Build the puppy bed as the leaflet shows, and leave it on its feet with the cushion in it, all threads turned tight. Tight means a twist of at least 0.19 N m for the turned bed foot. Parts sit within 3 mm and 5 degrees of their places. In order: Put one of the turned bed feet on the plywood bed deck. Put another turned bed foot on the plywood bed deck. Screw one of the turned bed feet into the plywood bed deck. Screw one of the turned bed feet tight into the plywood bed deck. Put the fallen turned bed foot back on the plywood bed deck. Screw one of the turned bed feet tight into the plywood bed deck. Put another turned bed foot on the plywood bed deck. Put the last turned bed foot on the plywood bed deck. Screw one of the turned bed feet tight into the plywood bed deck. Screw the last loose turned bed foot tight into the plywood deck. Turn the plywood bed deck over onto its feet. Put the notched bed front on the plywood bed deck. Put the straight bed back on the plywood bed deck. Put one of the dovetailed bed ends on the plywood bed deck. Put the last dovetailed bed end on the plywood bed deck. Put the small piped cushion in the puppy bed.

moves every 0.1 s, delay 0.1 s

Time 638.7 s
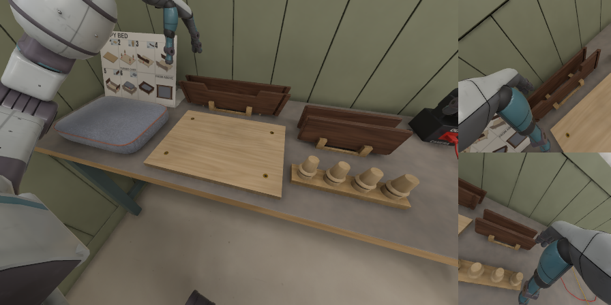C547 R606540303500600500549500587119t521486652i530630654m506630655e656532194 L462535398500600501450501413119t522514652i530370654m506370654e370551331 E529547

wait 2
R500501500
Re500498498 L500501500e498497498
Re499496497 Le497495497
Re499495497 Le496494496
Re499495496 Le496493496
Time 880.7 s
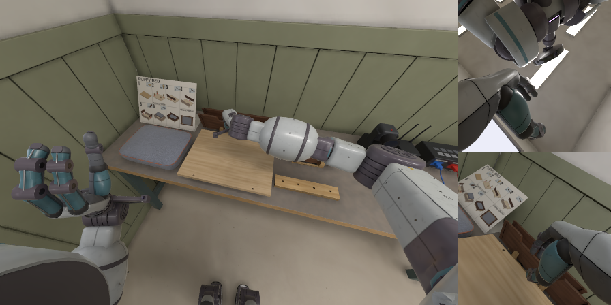C550 R501634413500594534491466594036t522529653i534586655m509586654e603588315 L433547293513416552478549585069t521487653i534397654m509397654e415647184 E505550

R520511565489524503500e452494525
R517508554491520502500e455493521
R512506538494514501500e466494515
R507503519498508500500
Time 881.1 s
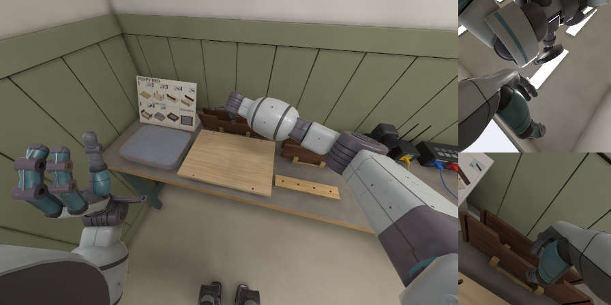C550 R508638437504598517520483596036t522529653i534586655m509586654e585585323 L433547293513416552479549585069t521487653i534397654m509397654e415647184 E505550

R503501505501503500500
hold
hold
hold
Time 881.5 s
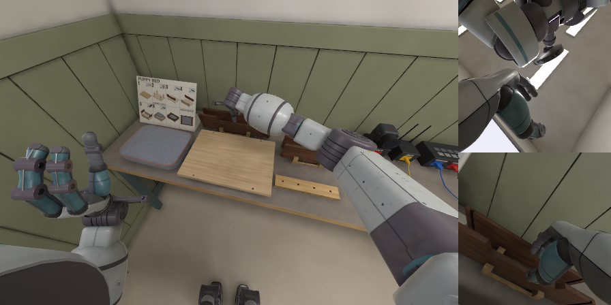C550 R509638440504599517524483595036t522529653i534586655m509586654e584586324 L433547293514416552478549585069t521487653i534397654m509397654e415647184 E505550

hold
L499500501
hold
L500500500
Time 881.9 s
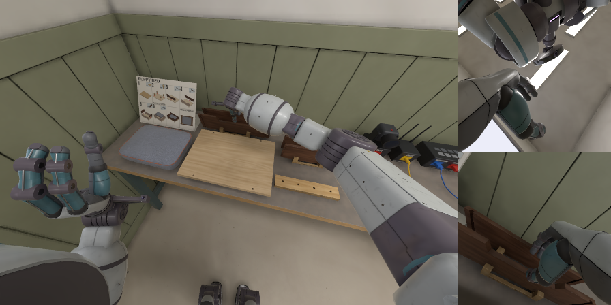C550 R509639440504598517524483595036t522529653i534586655m509586654e584586324 L433547293514416552478549585069t521487653i534397654m509397654e415647184 E505550

hold
hold
R500515501
R499529502
R499536501
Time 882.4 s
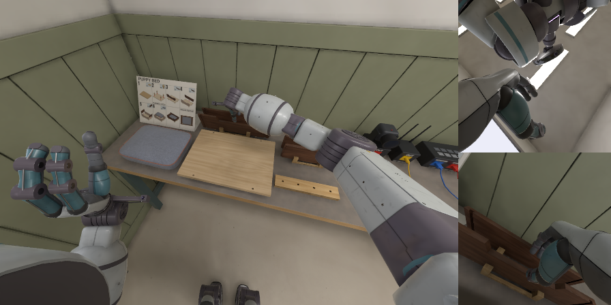C550 R509642440504599517525483595036t522529653i534586655m509586654e583588323 L433547293514416552478549585069t521487653i534397654m509397654e415647184 E505550

R499530502t500501500i500498500m500499500e493510497
R499524501t500504500i500495500m500495500
R500519500
R500511499t500504500i500495500m500495500
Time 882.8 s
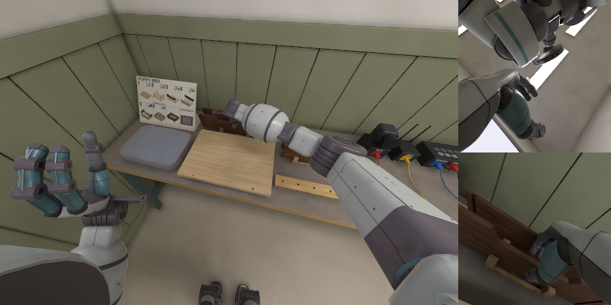C550 R508654440504599517524483595031t522532653i534583655m509583654e580592322 L433547293514416552478549585069t521487653i534397654m509397654e415647184 E505550

R501504500500499500500t500504500i500495500m500495500
Rt500504500i500495500m500495500
R501500500500500500500t500504500i500495500m500495500
Rt499504500i500495500m500495500
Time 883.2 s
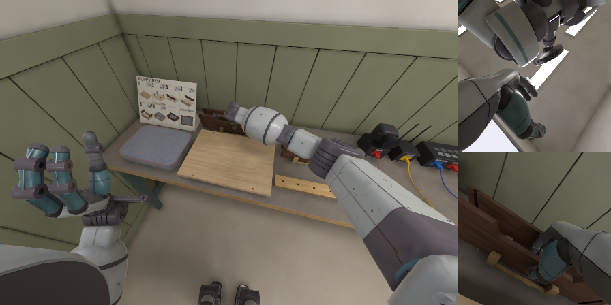C550 R509656440504599517524483596020t522536653i534577655m509577654e580593322 L433547293514416552478549585069t521487653i534397654m509397654e415647184 E505550

Rt499504500i500495500m500495500
Rt500501500i500495500m500495500
Rt500501500i500499500m500499500
Rt501515496i499494498m499494497
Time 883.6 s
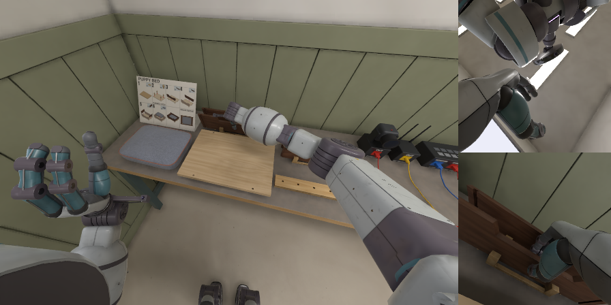C550 R509656440504599517524483596014t521538654i534572655m509572655e580593322 L433547293514416552478549585069t521487653i534397654m509397654e415647184 E505550

Rt503529490i498488495m499489494
Rt504538484i497482492m498483491
hold
Rt504537484i496481492m499482491
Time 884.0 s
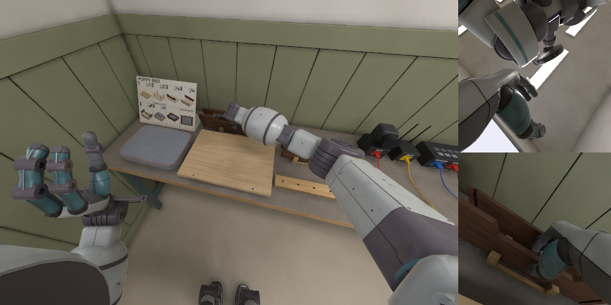C550 R509656440504599516524483596009t521541653i534571654m508572654e580593322 L433547293514416552478549585069t521487653i534397654m509397654e415647184 E505550

hold
R500498500
hold
R500498500
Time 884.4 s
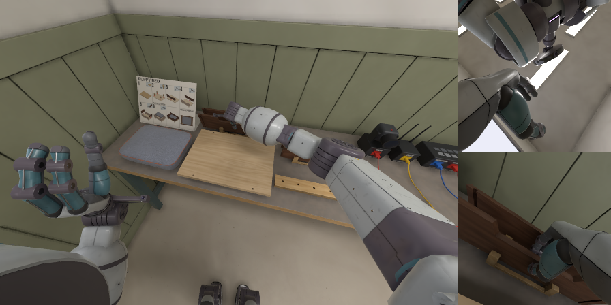C550 R509656440504599516524483596009t522541653i534571654m512571654e580593322 L433547293514416552478549585069t521487653i534397654m509397654e415647184 E505550

hold
hold
Re501493503
Re503482507
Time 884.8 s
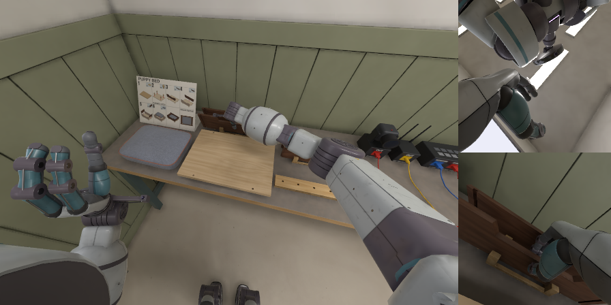C550 R509656440504599516524483596009t522541653i534571654m512571654e580592322 L433547293514416552478549585069t521487653i534397654m509397654e415647184 E505550

R500498500e505475510
Re504472511
Re503472511
Re501471511
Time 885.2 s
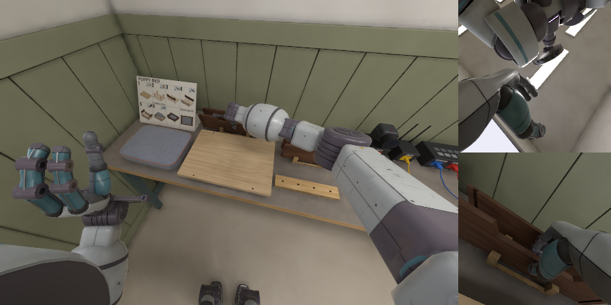C550 R509656440504598517524483595009t522541653i534571654m512571654e582581326 L433547293514416552478549585069t521487653i534397654m509397654e415647184 E505550

Re499471511
Re498476509
hold
Rt505537484i496482493
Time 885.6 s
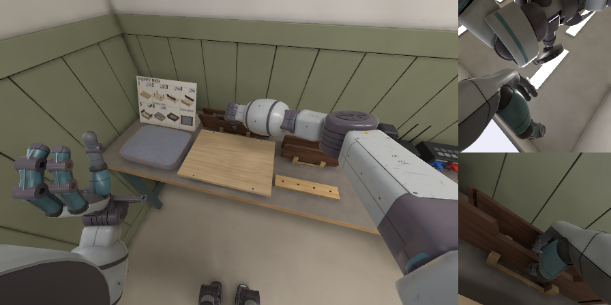C550 R509656440504599517524483596009t522541653i534571654m512571654e581573329 L433547293514416552478549585069t521487653i534397654m509397654e415647184 E505550

hold
hold
R500488500
R500475500
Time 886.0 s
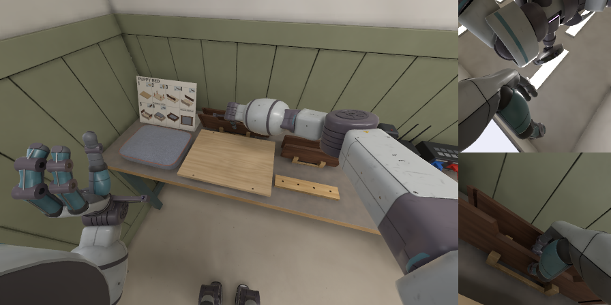C550 R509655440504599516524483596009t522541653i533571655m512571654e582572329 L433547293514416552478549585069t521487653i534397654m509397654e415647184 E505550

R500461499e510478503
R498456494e512475503
R496456482e516476501
R492460469e519480498
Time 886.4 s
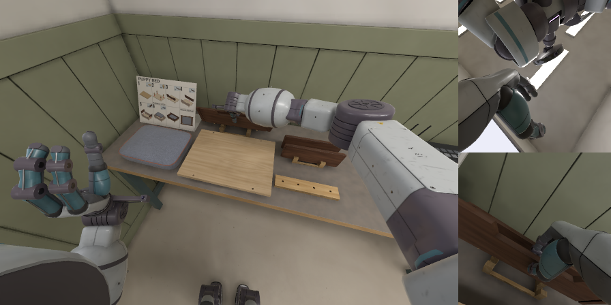C550 R508639437504598517524483595009t522541653i533571655m512571654e587563330 L433547293514416552478549585069t521487653i534397654m509397654e415647184 E505550

R489464459e521482496
R489467453499498500500e523484495
R492471446499491500500e533484490
R498473442499482500500e544482483
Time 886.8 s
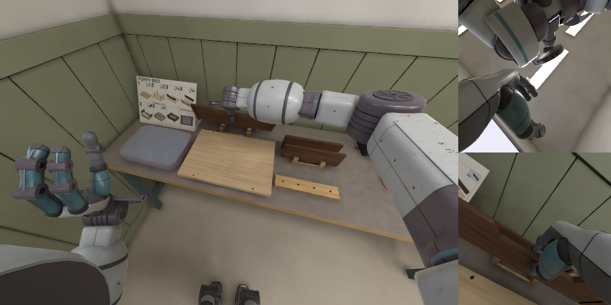C550 R504625419503598518519482596009t522541653i533571655m512571654e598557327 L433547293514416552479549585069t521487653i534397654m509397654e415647184 E505550

R504475437499473500500e556480474
R508477434499467500500e561480467
R511480432498463500500e562480462
R512480433498462500500e559478459
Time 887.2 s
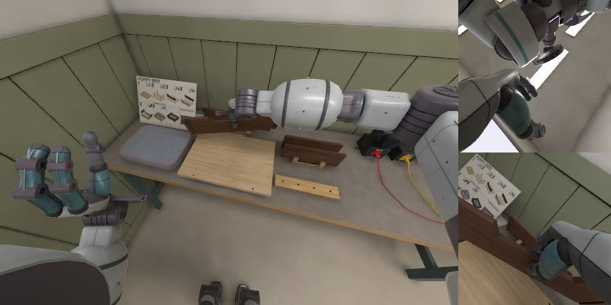C550 R507615390496598517471482594009t522541653i533571655m512571654e621549315 L433547293514416552478549585069t521487653i534397654m509397654e414647184 E505550

R512483435498461501500e554475457
R512486438498460501500e546471459
R512489447498463501500e534469466
R510492456498468501500e522469475
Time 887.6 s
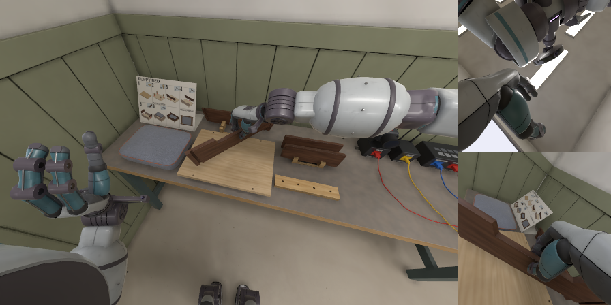C550 R511610366489599513427483567009t522541653i533571655m512571654e640538299 L433547292514416552478549585069t521487653i534397654m509397654e414647184 E505550

R507494464498471501500e512467483
R505496470498473500500e506468489
R504498475499476500500
R504499477499477500500e507509492
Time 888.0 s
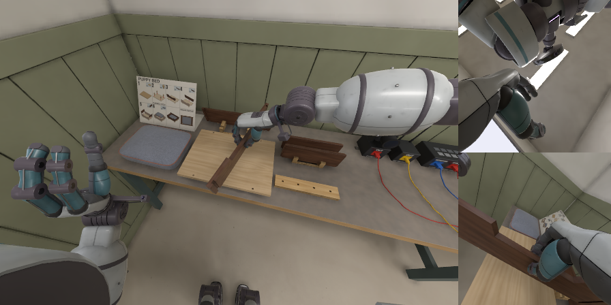C550 R514609354485599507408484537009t522541653i533571655m512571654e644528294 L433547293514416552478549585069t521487653i534397654m509397654e415647184 E505550

R503501477499475500500e508533494
R501502477499472501500
R499504478499470501500
R495504479499466500500
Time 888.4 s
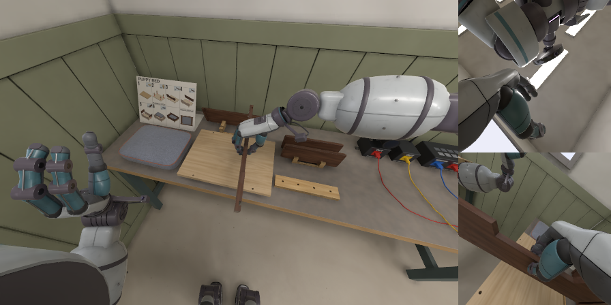C550 R514610345484599502401484504009t522541653i533571655m512571654e645540292 L433547292514416552478549585069t521487653i534397654m509397654e414647184 E505550

R490508480499462500500e478524524
R484511483498459500500e467521535
R480512487499459500500i498483493m496482491e458518541
R475514491499459500500e449516546
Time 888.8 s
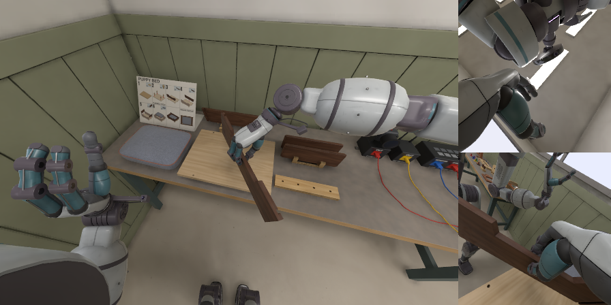C550 R509614337485599493414484452009t522541653i533571655m512571654e634549304 L433547293514416552478549585069t521487653i534397654m509397654e415647184 E505550

R471514493499459499500e441514547
R467515495499459499500e433512547
R464516498500461499500i497485493e429510543
R468518499500467500500e436510533
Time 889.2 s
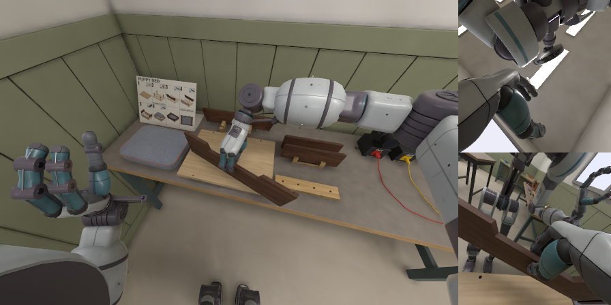C550 R497620335492599486453484413009t522541653i534571654m512571654e609554322 L433547293513416552479549585069t521487653i534397654m509397654e415647184 E505550

R475520499500475499500e449510523
R487519499500486499500e469509512
R495517499e486509505
R500509499501499500500e497504500
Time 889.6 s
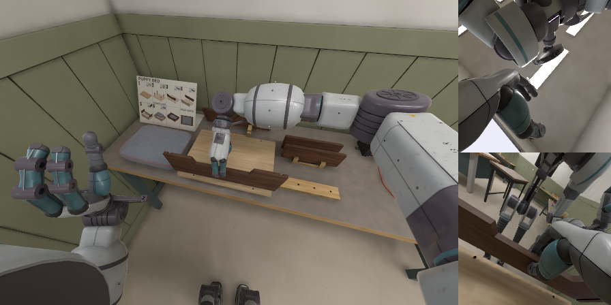C550 R491628335496599484475484405009t522541653i535571654m512571654e595558328 L433547293513416552479549585069t521487653i534397654m509397654e415647184 E505550

Re500501500
R500499500
hold
hold
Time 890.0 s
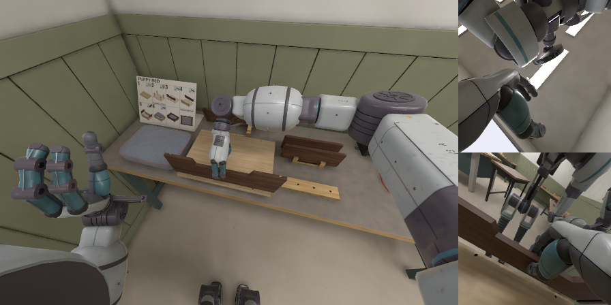C550 R491630334496599485475484404009t523541653i535571654m512571654e595559328 L433547293514416552478549585069t521487653i534397654m509397654e415647184 E505550

hold
R500503501502500500500t505538483i497485495m495481490
R499507502504500500500
R499509502505499500500
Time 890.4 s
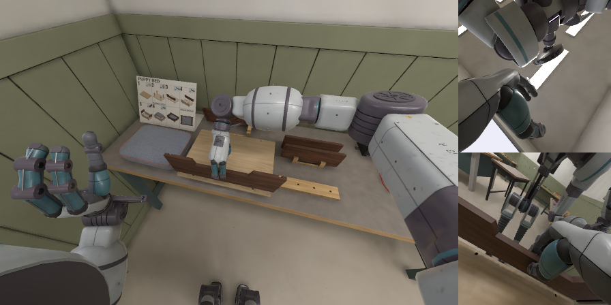C550 R491631335496599487475487404009t523541653i535571655m508571654e595559328 L433547293514416552478549585069t521487653i534397654m509397654e415647184 E505550

R498507502505499500500i496485494m499484492
R499504501
hold
hold
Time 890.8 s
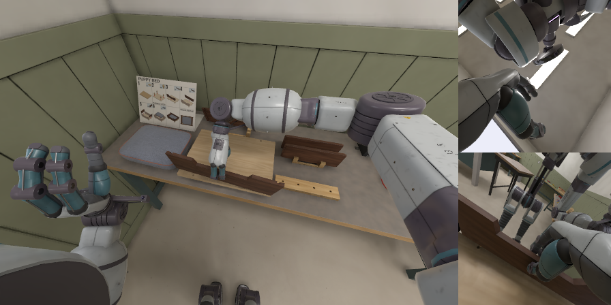C550 R490634336496600492476491403009t523541653i535572655m508570654e595559328 L433547293514416552478549585069t521487653i534397654m509397654e415647184 E505550

Rt504537484i496483493
hold
R496498501499498499500
R493498502498496499500
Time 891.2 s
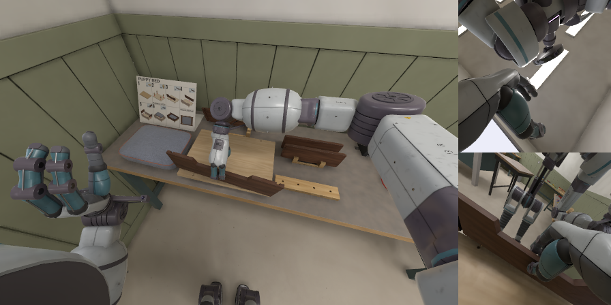C550 R490634336496600491477491403009t523541653i534572655m508570654e594559328 L433547293514416552478549585069t521487653i534397654m509397654e415647184 E505550

R491498503497495498500
R492498504498496498500t503537484i497482493e483497506
Re489496504
R499498500500499500500
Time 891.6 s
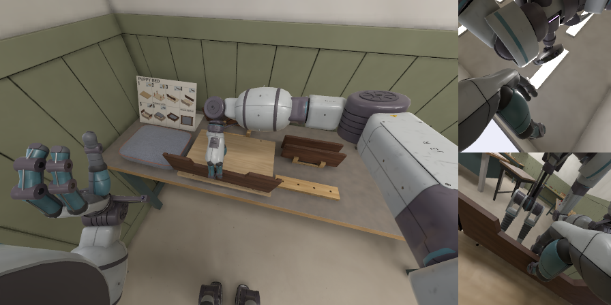C550 R487633337499599488482488402009t523541653i534572655m508571654e588559330 L433547293513416552479549585069t521487653i534397654m509397654e415647184 E505550

hold
hold
R503499499
R506500498500499499500
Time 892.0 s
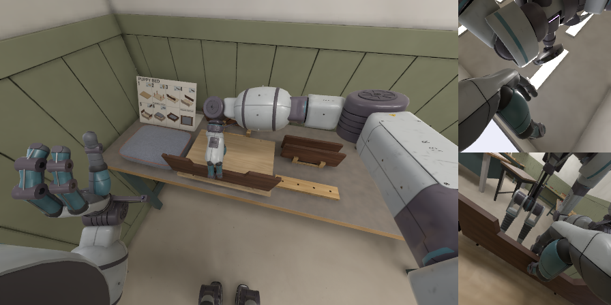C550 R487633337499599488482488402009t523541653i534572655m508570654e588559330 L433547293514416552478549585069t521487653i534397654m509397654e415647184 E505550

R507501497t502537484
R506500497501499499500
R504500498
hold
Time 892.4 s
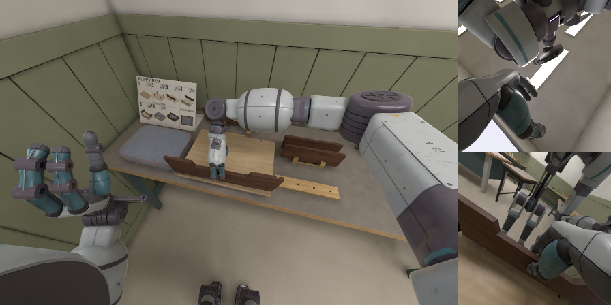C550 R490634336500599489483489402009t523541653i534572655m508571654e590559330 L433547293514416552478549585069t521487653i534397654m509397654e415647184 E505550

hold
hold
hold
R500499500500501500500
R501500499500502501500
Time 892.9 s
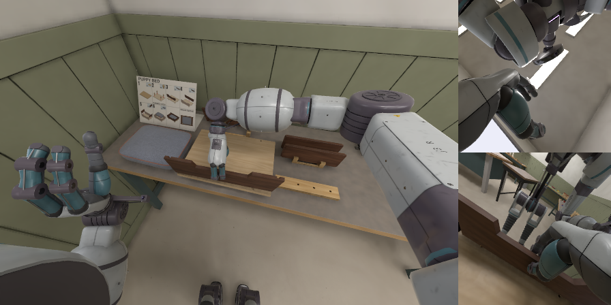C550 R490634336500599489483489402009t523541653i534572655m508571654e590559330 L433547293514416552478549585069t521487653i534397654m509397654e415647184 E505550

R501501499t501537484
R501502500
R500503500
R500504500
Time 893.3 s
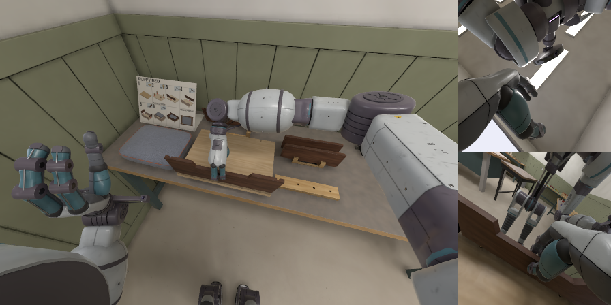C550 R490635336499599489482489402009t522541653i534572655m508571654e591560329 L433547293514416552478549585069t521487653i534397654m509397654e415647184 E505550

R500505500e499500501
R500508500e498501501
R500511500e498504500
R500513501t504537484i496481492e498506500
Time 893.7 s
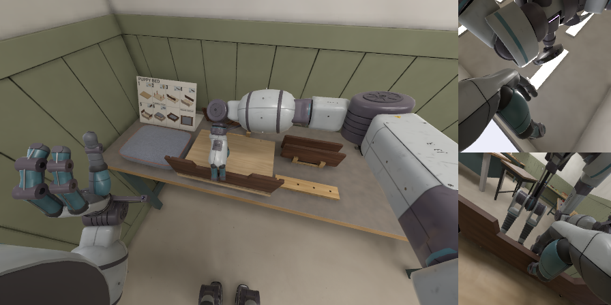C550 R490636336499599489482489402009t522542653i534572655m508571654e591560330 L433547293514416552478549585069t521487653i534397654m509397654e415647185 E505550

hold
hold
R498508500
hold
